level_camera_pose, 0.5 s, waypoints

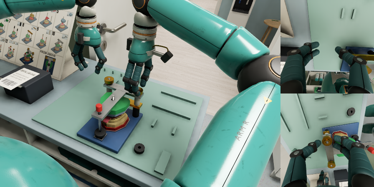R 24 329 478, -1 100 -3, -51 -3 -86, 32, tips 0 -25 146, 12 24 147, -12 24 146. L -146 356 613, 0 100 0, 91 0 -41, 41, tips 0 30 146, 12 -29 146, -12 -29 147. Base. Camera 467, 5 60 80, 100 -8 0
R506582370499600497449497414032t500500500i500500500m500500500 L463589403500600500591500459041t500500500i500500500m500500500 B500500500

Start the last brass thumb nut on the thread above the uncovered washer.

R506582370502600497541496409032t500500499m500499500 L464589403500600500591500459041t500501500i500500501
